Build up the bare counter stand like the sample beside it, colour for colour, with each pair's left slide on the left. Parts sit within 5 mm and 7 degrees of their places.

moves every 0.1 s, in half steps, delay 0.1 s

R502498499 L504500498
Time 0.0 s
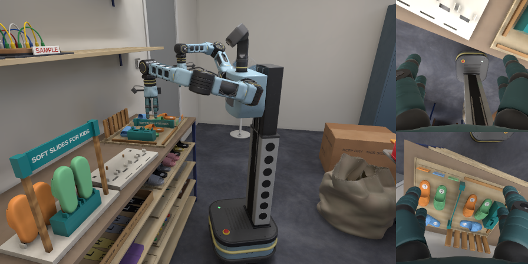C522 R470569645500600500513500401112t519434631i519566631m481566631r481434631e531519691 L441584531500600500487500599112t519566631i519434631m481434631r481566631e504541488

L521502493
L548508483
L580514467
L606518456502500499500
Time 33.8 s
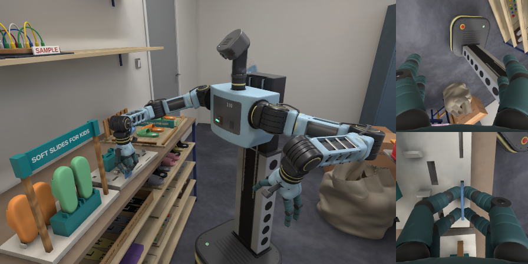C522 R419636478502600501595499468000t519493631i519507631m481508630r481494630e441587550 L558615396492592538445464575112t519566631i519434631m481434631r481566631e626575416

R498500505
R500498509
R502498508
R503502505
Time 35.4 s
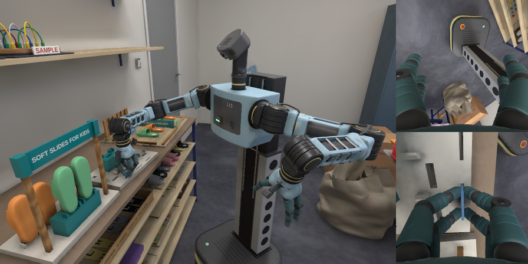C522 R419638478503600504595498468000t519493630i519507631m481508630r481494630e441588549 L558615396492592538445464575112t519566631i519434631m481434631r481566631e626575416

R500516504509500495500
R500518504511502494500
R500516504510502497500
R500516504
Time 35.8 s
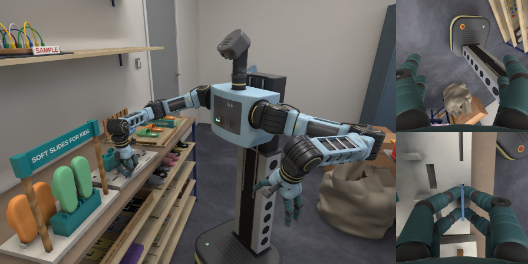C522 R419638478505599509595498467000t519493630i519507631m481508630r481494630e442587545 L558615396492592538445464575112t519566631i519434631m481434631r481566631e626575416

R499500503500500500500
hold
hold
hold
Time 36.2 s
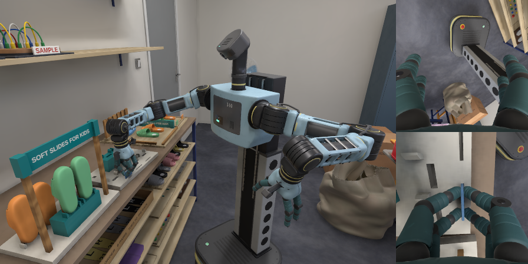C522 R419638478505600508595498468000t519493630i519508631m481508630r481494630e442587546 L558615396492592538445464575112t519566631i519434631m481434631r481566631e626576416

hold
R501502502493500504500
R502502504488500507500t500510495i500483491m500485492r500515492
R502502504488500507500t500504499i500494498m500495498r500505498
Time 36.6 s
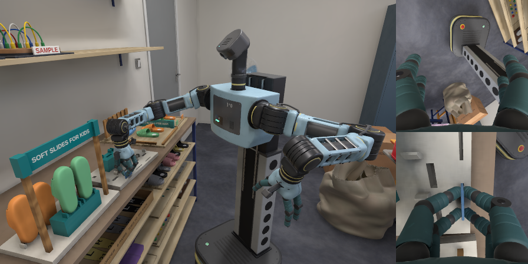C522 R419638478504600507595498468000t519493630i519508631m481508630r481494630e442587546 L558615396492592538445464575112t519566631i519434631m481434631r481566631e626576416

Rt500499500i500501500m500501500r500499500
Rt500497500i500503500m500503500r500497500
Rt500495500i500505500m500505500r500495500
Rt500493500i500506499m500506500r500493500
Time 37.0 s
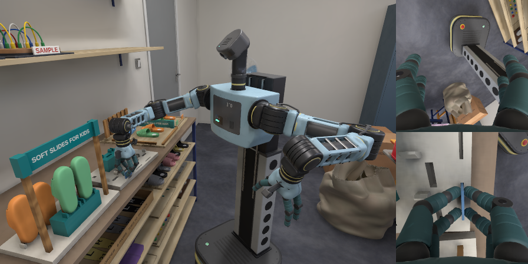C522 R419638478502600503595499468003t519491631i519510631m481511630r481492630e441588549 L558615396492592538445464575112t519566631i519434631m481434631r481566631e626576416

Ri500505500
Ri500503500m500502501r500496501
hold
hold
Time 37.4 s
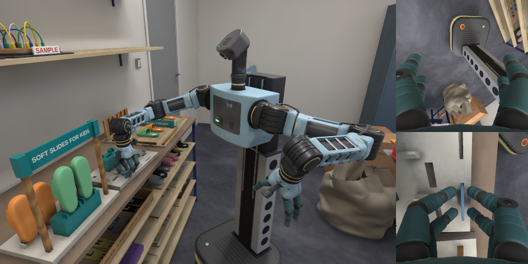C522 R419638478502600502595499468014t519485631i519515631m481516631r481485631e441588550 L558615396492592538445464575112t519566631i519434631m481434631r481566631e626576416

hold
R501482502
R501466502498498501500
R500450500
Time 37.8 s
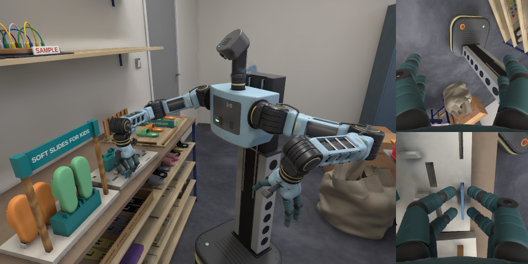C522 R419637478502600502595499468014t519485631i519515631m481515631r481485631e441588550 L558615396492592538445464575112t519566631i519434631m481434631r481566631e626576416

R501444502
R499442503
R499446503
R501462502
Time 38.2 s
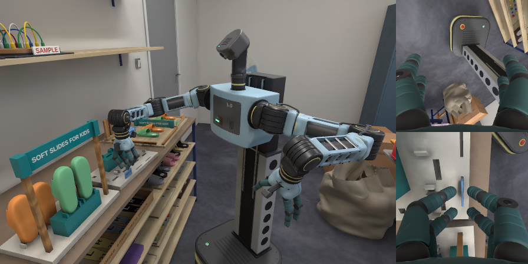C522 R419627478502600502595499468014t519485631i519515631m481515631r481485631e440583549 L558615396492592538445464575112t519566631i519434631m481434631r481566631e626576416

R501480502
hold
hold
hold
B498497497
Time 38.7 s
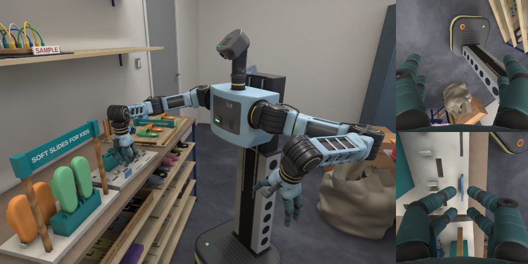C522 R419624478502600502595499469014t519485631i519515631m481515631r481485631e440582549 L558615396492592538445464575112t519566631i519434631m481434631r481566631e626576416

B492489489
B483477477
B474466466
B468457458
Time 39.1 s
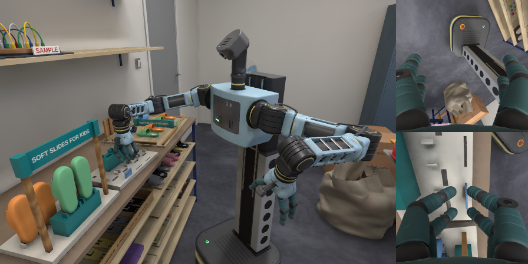C522 R418625486502600503594499465014t519485631i519515631m481515631r481485631e442582559 L555616400493592539447463577112t519566631i519434631m481434631r481566631e623576420

B464453453
B464452452
B466455454
B470461460
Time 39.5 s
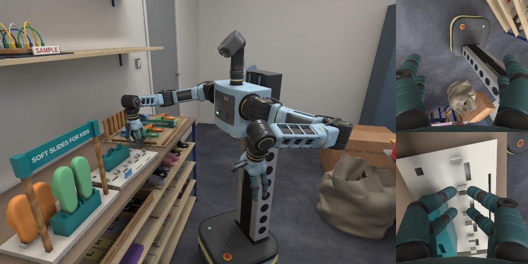C522 R419624536502600501588499452014t519485631i519515631m481515631r481485631e454582606 L541615430499592539459464584112t519566631i519434631m481434631r481566631e610576439

B477470469
B486481480
B494492492
hold
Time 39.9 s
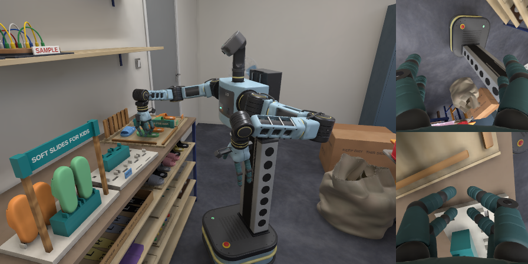C522 R422624562502600501583499445014t519485631i519515631m481515631r481485631e461583624 L535615446502592538466464587112t519566631i519434631m481434631r481566631e606575447

hold
hold
hold
hold
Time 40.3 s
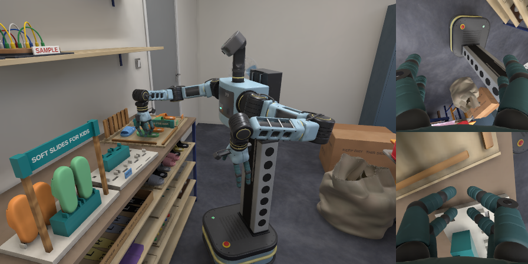C522 R422624560502600502583499445014t519485631i519515631m481515631r481485631e461582623 L535616444502592539466464587112t519566631i519434631m481434631r481566631e606576447

hold
hold
R503498505
R510496531500496500500
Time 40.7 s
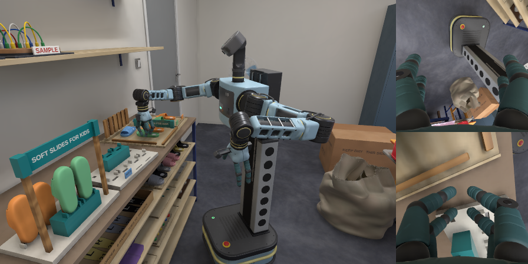C522 R422624560502600501583499445014t519485631i519515631m481515631r481485631e461582624 L535615445502592539466464587112t519566631i519434631m481434631r481566631e606576447

R520494562500492500500
R531492595498490501500
R539490618498488501500
R543488629500488500500
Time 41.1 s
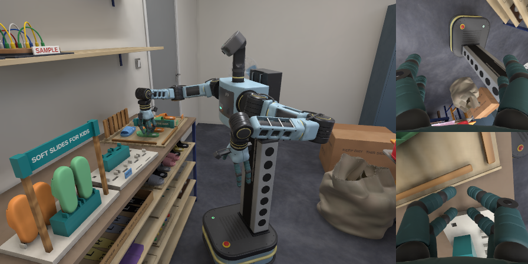C522 R425624570501600501586499448014t519485631i519515631m481515631r481485631e465583637 L535615445502592539466464587112t519566631i519434631m481434631r481566631e606576447

R544490633500488500500
R544490633500488500500
R545490635501490497500
R545490635501490497500
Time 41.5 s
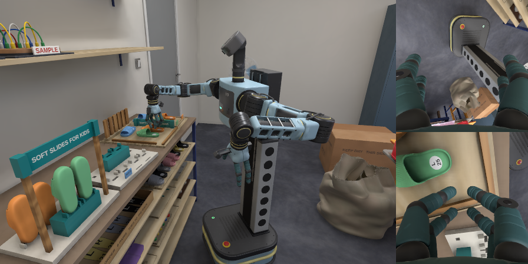C522 R432622592500600500589500454014t519485631i519515631m481515631r481485631e476581656 L535615445502592539466464587112t519566631i519434631m481434631r481566631e606575447

R545492635501490497500
R545492633500490500500
R545492633500490500500
R545492635502490499500
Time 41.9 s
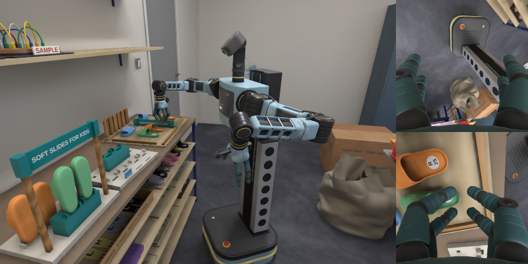C522 R439621614500600500591500459014t519485631i519515631m481515631r481485631e493574672 L535615445502592539466464587112t519566631i519434631m481434631r481566631e606575447

R545494635502488499500
R544496633502488499500
R545496633500490500500
R545496633500490500500e605454517
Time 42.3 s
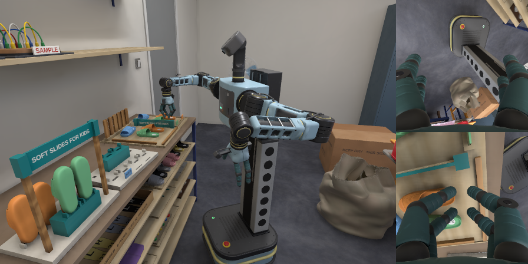C522 R445620634500600500594500465014t519485631i519515631m481515631r481485631e507567678 L535615445502592539466464587112t519566631i519434631m481434631r481566631e606575447

R545498633500490500500e599462510
R545500633502490499500e589472504
R545504633502490499500
R544508633503490501500
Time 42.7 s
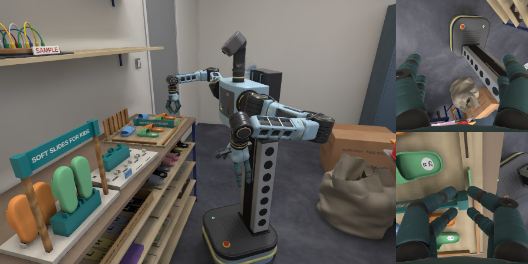C522 R453620658500600500596500471014t519485631i519515631m481515631r481485631e528559681 L535615445502592539466464587112t519566631i519434631m481434631r481566631e606576447

R544512631501488502500
R543522627501488502500
R539534618501488502500
R529550587502490499500
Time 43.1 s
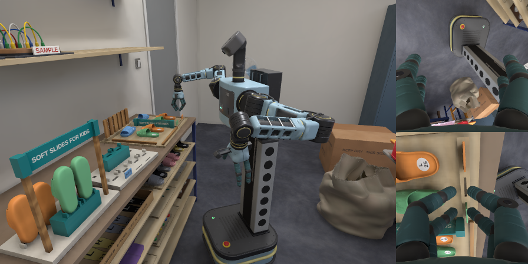C522 R459622677500600499597500476014t519485631i519515631m481515631r481485631e535556680 L535615445502592539466464587112t519566631i519434631m481434631r481566631e606576447

R516560550e501510502
R506548519
hold
hold
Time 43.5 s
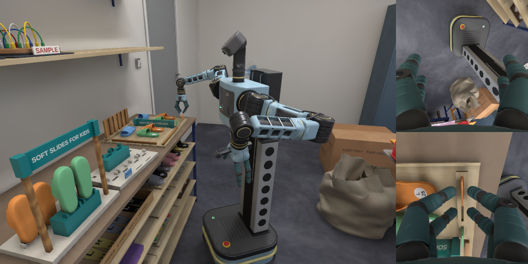C522 R463631689500600499598500481014t519485631i519515631m481515631r481485631e536557680 L535615445502592539466464587112t519566631i519434631m481434631r481566631e606576447

hold
hold
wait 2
R500500496
hold
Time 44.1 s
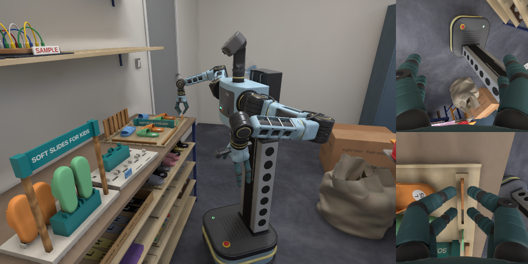C522 R463632689500600500598500481014t519485631i519515631m481515631r481485631e536557680 L535615445502592539466464587112t519566631i519434631m481434631r481566631e606576447

hold
hold
R500498500
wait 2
R501518502
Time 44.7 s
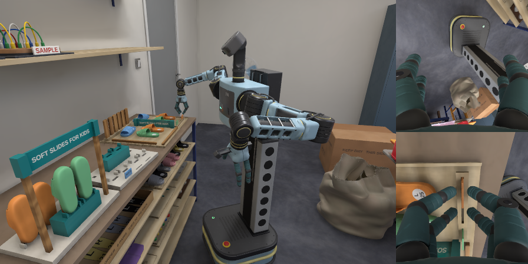C522 R463632688500600500598500481014t519485631i519515631m481515631r481485631e536557680 L535615445502592539466464587112t519566631i519434631m481434631r481566631e606576447

R503534501501498502500
R503542501
R503538501
R503524501
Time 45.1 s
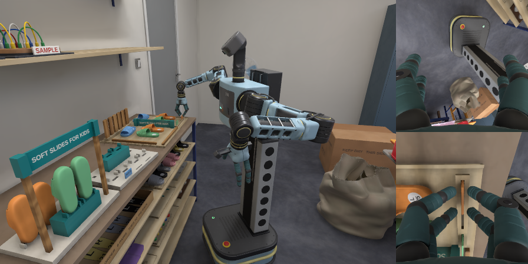C522 R463637688499600500598501482014t519485631i519515631m481515631r481485631e535558680 L535615445502592539466464587112t519566631i519434631m481434631r481566631e606576447

hold
hold
Rt500504500i500495500m500495500r500505500
R500500500
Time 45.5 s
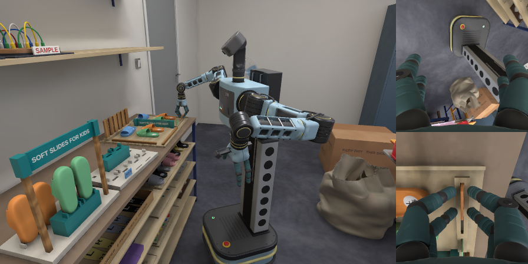C522 R463639689499600500598501482014t519485631i519515631m481515631r481485631e535558680 L535615445502592539466464587112t519566631i519434631m481434631r481566631e606576447

Rt500504500i500495500m500494500r500505500
Rt500504500i500495500m500494500r500505500
Rt500504500i500495500m500494500r500505500
Rt500504500i500495500m500494500r500505500
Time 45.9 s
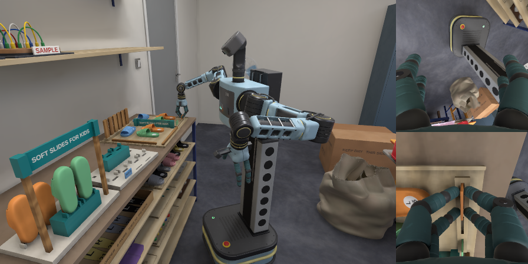C522 R463639689499600500598501482002t519490631i519509631m481509632r481491632e535558680 L535615445502592539466464587112t519566631i519434631m481434631r481566631e606576447

R502496499t500501500i500499499m500498499r500502499
R500480500t500505498i500491496m500490495r500510495
R500460500t500510495i500483491m500482490r500518490
R499430489t500514492i500478487m500477486r500523486
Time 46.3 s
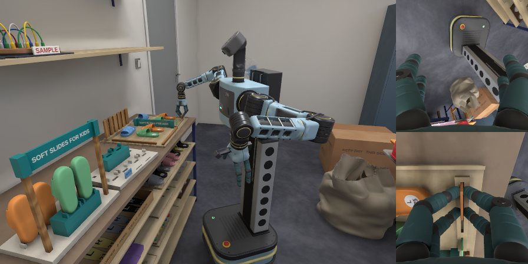C522 R463636689499600500598501481000t519492631i519507631m481507631r481492631e535557680 L535615445502592539466464587112t519566631i519434631m481434631r481566631e606576447

R497410474t500513493i500479488r500522487e519494497
R492408440m500478487
R485418410r500521488
R480436385
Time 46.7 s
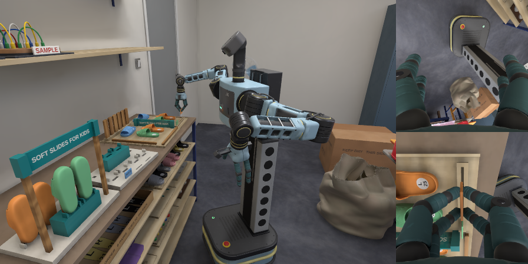C522 R462622681499600501598501481000t519492630i519507630m481507631r481493631e538556679 L535615445502592539466464587112t519566631i519434631m481434631r481566631e606576447

R477450371497500499500
R476462365
R477470362497502499500e443520508
R476476360
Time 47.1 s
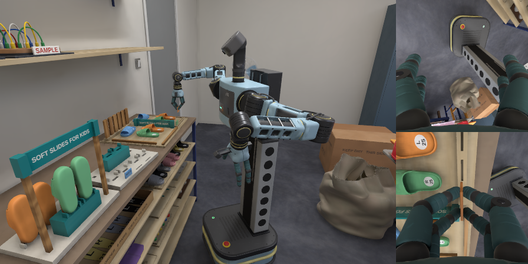C522 R458615659499600501598501481000t519492630i519507630m481507631r481493631e532556680 L535615445502592539466464587112t519566631i519434631m481434631r481566631e606575447

R476478360
R475482359498502501500
R475486359
R477488358
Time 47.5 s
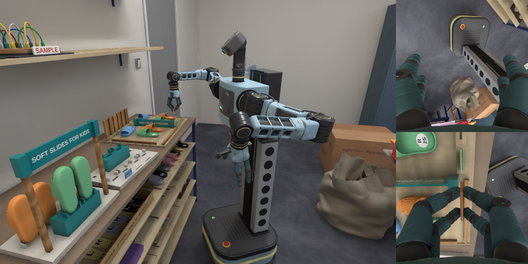C522 R454612639499600501598501480000t519492630i519507630m481507631r481493631e521560681 L535615445502592539466464587112t519566631i519434631m481434631r481566631e606575447

R478490359497502499500
R478492359497504499500
R478494359
R476498360
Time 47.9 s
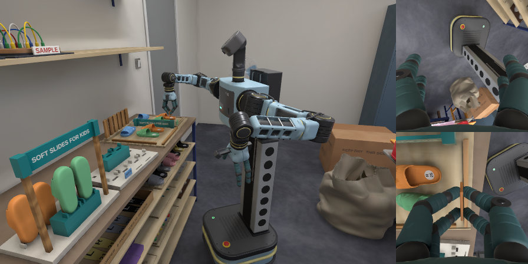C522 R450610616500600501598500479000t519492630i519507630m481507631r481493631e499569675 L535615445502592539466464587112t519566631i519434631m481434631r481566631e606575447

R478498359498502501500e382544405
R478500359498504501500e394522398
R479502358e406498394
R479504361e418478397
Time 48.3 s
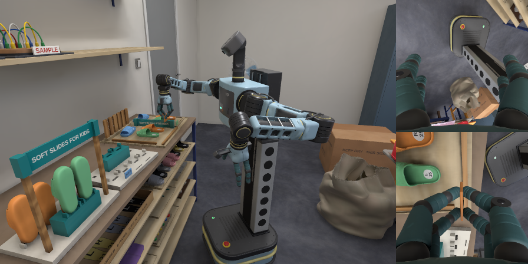C522 R446610592500600500597500477000t519492630i519507630m481507631r481493631e479578660 L535615445502592539466464587112t519566631i519434631m481434631r481566631e606575447

R477506362498502501500e428476389 Le500504500
R477508362498504501500e438484383
R477510362e448488376
R477514362497504504500e459494376
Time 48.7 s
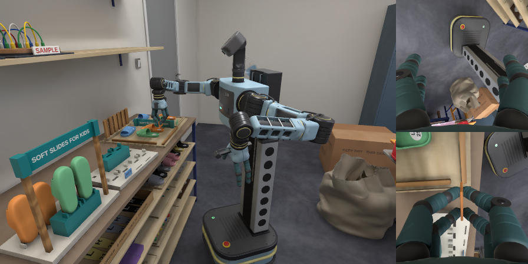C522 R441611566501600501597500475000t519492630i519507630m481507631r481493631e464575636 L535615445502592539466464587112t519566631i519434631m481434631r481566631e606576447

R476518365497504504500e470498375
R476522365
R476528365498504501500
R477534367
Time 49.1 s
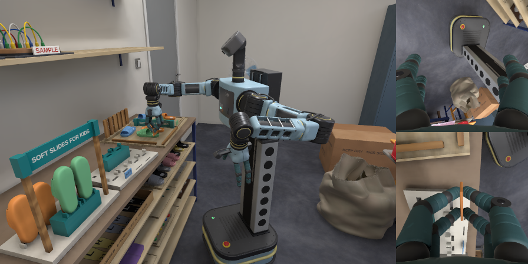C522 R438614546500600501596500473000t519492630i519507630m481507631r481493631e460574620 L535615445502592539466464587112t519566631i519434631m481434631r481566631e606576447

R477542371498504501500
R479558386496504502500
R482574405496504502500
R487582439
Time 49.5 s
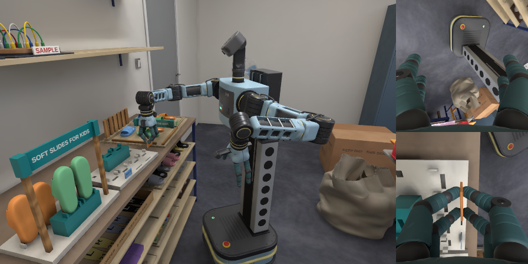C522 R434622524501600501596500471000t519492630i519507630m481507631r481493631e461575597 L535615445502592539466464587112t519566631i519434631m481434631r481566631e606576447

R493580470
R496556493
hold
hold
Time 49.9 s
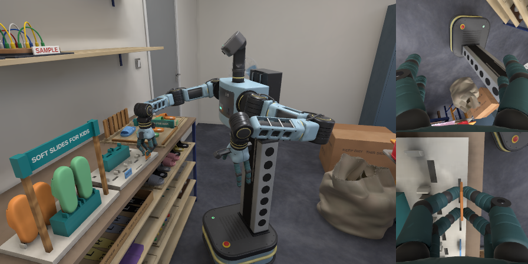C522 R433634518500600501595500470000t519492630i519507630m481507631r481493631e465579588 L535615445502592539466464587112t519566631i519434631m481434631r481566631e606576447

hold
hold
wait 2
R501500506
hold
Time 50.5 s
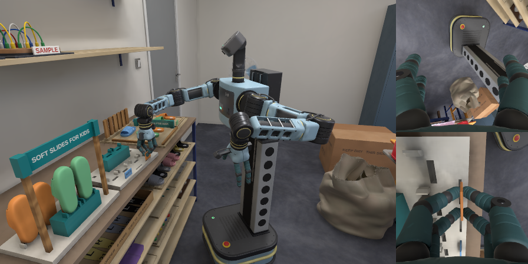C522 R433634518500600500596500470000t519492630i519507630m481507631r481493631e465580588 L535615445502592539466464587112t519566631i519434631m481434631r481566631e606576447

R501498506
hold
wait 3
R499500503500502500500
R497500504497504499500
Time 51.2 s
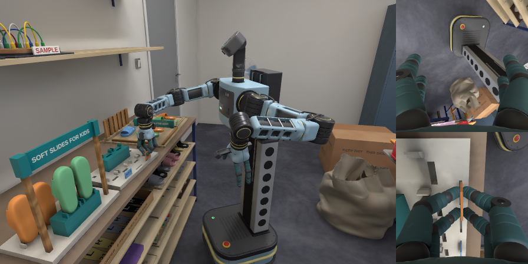C522 R433634519500600500595500470000t519492630i519507630m481507631r481493631e464580589 L535615445502592539466464587112t519566631i519434631m481434631r481566631e606576447

hold
hold
R501502502500500500500
R501508502
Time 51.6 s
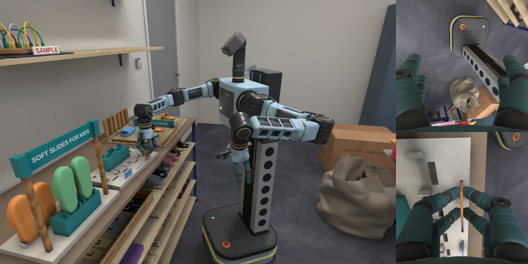C522 R433634519500600499595499469000t519492630i519507630m481507631r481493631e464580589 L535615445502592539466464587112t519566631i519434631m481434631r481566631e606576447

R501512502
R502514504
R502514504
R502512504
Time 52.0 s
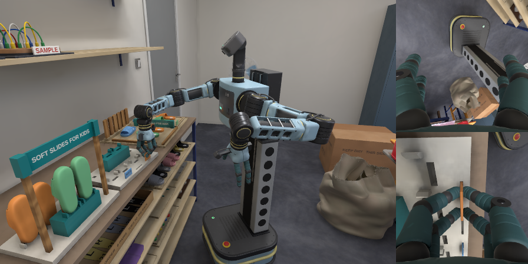C522 R433636519500600499595499469000t519492630i519507630m481507631r481493631e464581589 L535615445502592539466464587112t519566631i519434631m481434631r481566631e606576447

R501512502
R501510502
hold
hold
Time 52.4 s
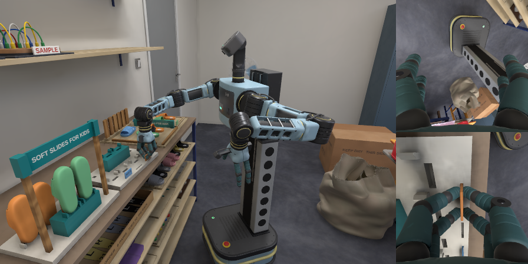C522 R432638519500600499595499469000t519492630i519507630m481507631r481493631e465582589 L535615445502592539466464587112t519566631i519434631m481434631r481566631e606576447

hold
R502500504
R502498504t500509496i500485492m500483491r500517492
Rt500503499i500495498m500494498r500506498
Rt500499500i500501500m500501500r500499500
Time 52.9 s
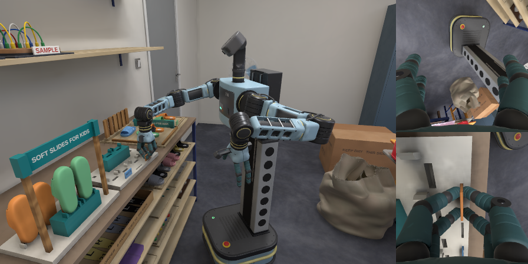C522 R432638519500600499595500469000t519492630i519507630m481507631r481492631e465582589 L535615445502592539466464587112t519566631i519434631m481434631r481566631e606576447

Rt500497500i500503500m500503500r500497500
Rt500495500i500505500m500505500r500495500
hold
Rt500498500i500504500m500505500r500496500
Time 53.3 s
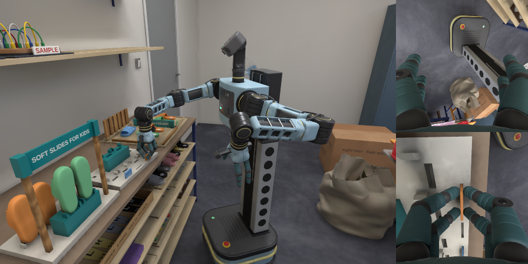C522 R433638519500600499595499469006t519488630i519510631m481511631r481489631e465582589 L535615445502592539466464587112t519566631i519434631m481434631r481566631e606576447

Rt500499500i500503500
Rt500499501
Rr500499500
Rt500499501
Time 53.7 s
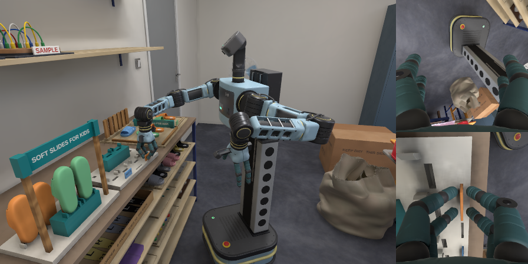C522 R433638519500600499595499469013t519485631i519515631m481515631r481485631e465582589 L535615445502592539466464587112t519566631i519434631m481434631r481566631e606576447

Rt500499500i500501500
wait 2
R501476502497500499500
R502452504i500501500m500501500r500499500
R502424504
R504410511
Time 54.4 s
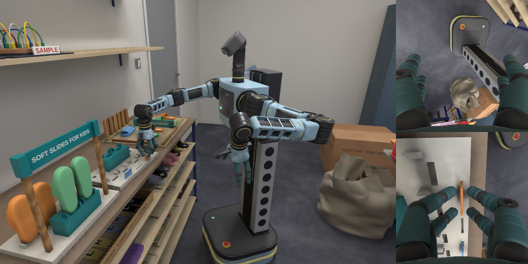C522 R432634519501600498595499469014t519485631i519515631m481515631r481485631e464580590 L535615445502592539466464587112t519566631i519434631m481434631r481566631e606576447

R511414544500498500500
R516426583
R521446616500496500500
R523462633
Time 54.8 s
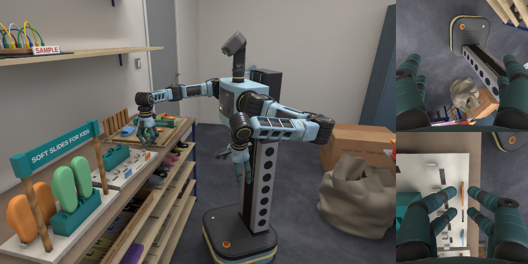C522 R434620526500600498595499470014t519485631i519516631m481516631r481485631e461575596 L535615445502592539466464587112t519566631i519434631m481434631r481566631e606576447

R526476639502496499500
R527484640
R527490640504496498500
R527492640
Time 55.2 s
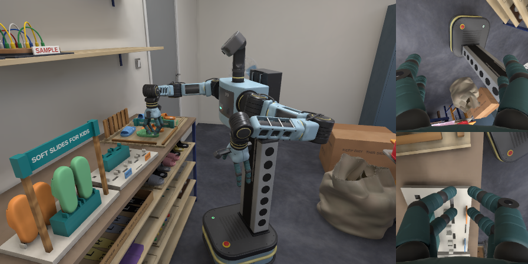C522 R438616551499600498596500472014t519485631i519516631m481516631r481484631e460575625 L535615445502592539466464587112t519566631i519434631m481434631r481566631e606576447

R528494642502496499500
R528498642
R528500642502496499500
R528500642
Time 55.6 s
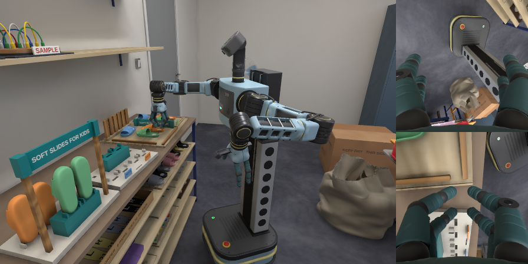C522 R442615572499600498596500473014t519485631i519516631m481516631r481484631e466576641 L535615445502592539466464587112t519566631i519434631m481434631r481566631e606576447

R528502642504496498500
R528504642
R528506642
R527508640502496499500
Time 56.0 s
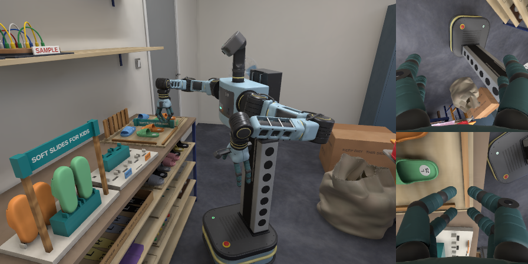C522 R446615595499600498597500475014t519485631i519516631m481516631r481484631e478575660 L535615445502592539466464587112t519566631i519434631m481434631r481566631e606576447

R527510640
R529512639502496499500
R529514639
R528516638502496499500
